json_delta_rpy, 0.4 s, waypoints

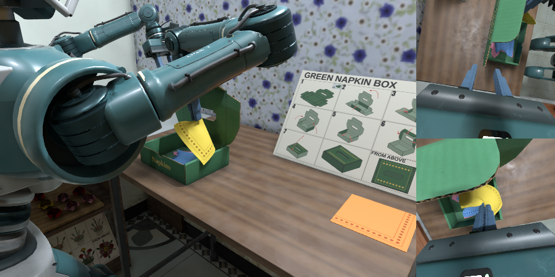R 428 -45 174, 21 -2 -98, -2 -100 1, 2. L 525 181 252, 0 -44 -90, -100 2 -1, 37. Base. Camera -130 -625 421, 67 64 -37, 69 -73 -1

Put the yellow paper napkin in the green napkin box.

{"right": {"position": {"x": 0.8, "y": 62.9, "z": -97.6}, "rotation": {"roll": 0.1, "pitch": 0.0, "yaw": 0.5}, "grip": 0.03}, "left": {"position": {"x": 0.3, "y": 0.0, "z": -0.2}}}
